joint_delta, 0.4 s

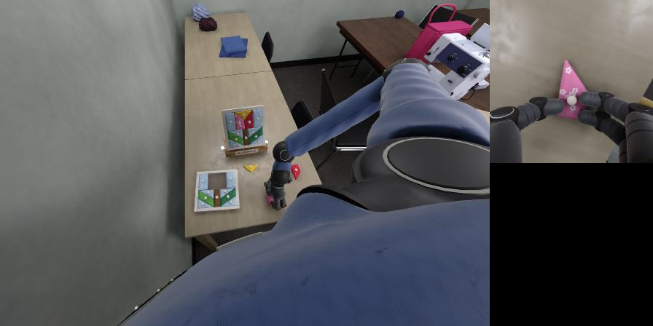R joints 63 63 -120 127 -49 -40 -33, 345 -342 12, 0 0 -100, -100 8 0, 20, tips 0 -22 159, 15 21 160, -15 20 160. Torso joints 902. Base. Head -30 58. Camera 114 -43 929, 46 -26 -85, -50 -87 0

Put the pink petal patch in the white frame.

R499500500499501500499486t500507500i500492500m500492500 B500500500
